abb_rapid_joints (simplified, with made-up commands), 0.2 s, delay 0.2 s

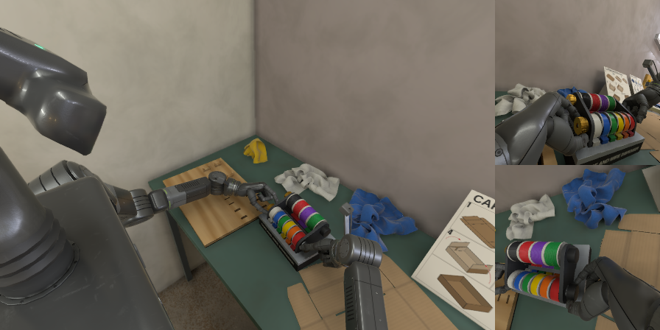R joints 39 16 -45 82 53 -69 75, 491 32 76, -31 76 -58, 79 -13 -60, 21, tips 15 21 125, 15 69 125, 6 45 63, -10 42 56, -22 42 51. L joints 19 35 -18 65 127 -52 -43, 514 228 75, 5 -88 -46, -92 14 -37, 19, tips 15 -23 124, 15 -70 125, 7 -45 62, -10 -42 56, -22 -42 51. Torso joints 379. Base. Camera 71 -235 741, 48 64 -60, 79 -61 -3
T_ROB_R: MoveAbsJ [39.3,15.7,-45.1,81.8,53.1,-69.3,75.3], v10, fine, tool0;
T_ROB_R: g_MoveTo 20.7;
T_ROB_R: Set_thumb [15.2,21.1,124.7];
T_ROB_R: Set_index [15.3,69.2,124.8];
T_ROB_R: Set_middle [6.2,44.5,62.8];
T_ROB_R: Set_ring [-10.2,42.1,56.0];
T_ROB_R: Set_little [-22.1,42.3,50.8];
T_ROB_L: MoveAbsJ [19.4,35.1,-18.3,65.5,126.7,-52.5,-42.9], v10, fine, tool0;
T_ROB_L: g_MoveTo 19.3;
T_ROB_L: Set_thumb [15.3,-22.9,124.3];
T_ROB_L: Set_index [15.3,-69.6,125.3];
T_ROB_L: Set_middle [6.7,-44.7,62.5];
T_ROB_L: Set_ring [-9.8,-41.9,56.1];
T_ROB_L: Set_little [-21.9,-41.8,50.6];
Set_torso [378.5];
Set_base [0.0,0.0,0.0];

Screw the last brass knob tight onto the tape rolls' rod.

T_ROB_R: MoveAbsJ [22.5,19.7,-48.0,100.0,7.4,-42.8,79.9], v400, fine, tool0;
T_ROB_R: g_MoveTo 22.2;
T_ROB_R: Set_thumb [14.2,20.1,123.7];
T_ROB_R: Set_index [14.9,70.6,124.8];
T_ROB_R: Set_middle [6.2,44.0,63.5];
T_ROB_R: Set_ring [-10.4,41.6,55.9];
T_ROB_R: Set_little [-21.6,41.9,51.1];
T_ROB_L: MoveAbsJ [40.6,43.6,-46.2,62.7,111.6,-58.7,10.8], v600, fine, tool0;
T_ROB_L: g_MoveTo 22.9;
T_ROB_L: Set_thumb [15.4,-20.5,124.3];
T_ROB_L: Set_index [15.3,-72.3,125.3];
T_ROB_L: Set_middle [6.8,-44.7,62.4];
T_ROB_L: Set_ring [-9.9,-41.5,55.9];
T_ROB_L: Set_little [-21.6,-41.9,50.6];
Set_torso [379.5];
